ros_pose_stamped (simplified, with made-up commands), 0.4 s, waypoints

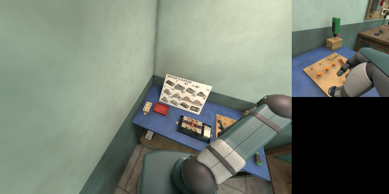R 418 -386 144, 58 -2 -81, 6 -100 6, 17, tips 15 24 124, 15 69 126, 7 44 74. Base. Camera 15 180 956, 62 6 -78, 9 -100 0
pose: {position: {x: 0.4177, y: -0.3860, z: 0.1439}, orientation: {x: 0.952, y: 0.037, z: 0.303, w: 0.022}}
gripper: {position: 0.0171}
thumb: {thumb_x: 0.0148, thumb_y: 0.0243, thumb_z: 0.1243}
index: {index_x: 0.0154, index_y: 0.0689, index_z: 0.1257}
middle: {middle_x: 0.0067, middle_y: 0.0437, middle_z: 0.0741}
base: {forward: 0.0000, left: 0.0000, turn_left: 0.000}

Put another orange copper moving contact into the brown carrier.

pose: {position: {x: 0.3759, y: -0.4394, z: 0.0868}, orientation: {x: 0.938, y: -0.061, z: 0.338, w: 0.035}}
gripper: {position: 0.0172}
thumb: {thumb_x: 0.0149, thumb_y: 0.0242, thumb_z: 0.1249}
index: {index_x: 0.0153, index_y: 0.0692, index_z: 0.1257}
middle: {middle_x: 0.0067, middle_y: 0.0437, middle_z: 0.0742}
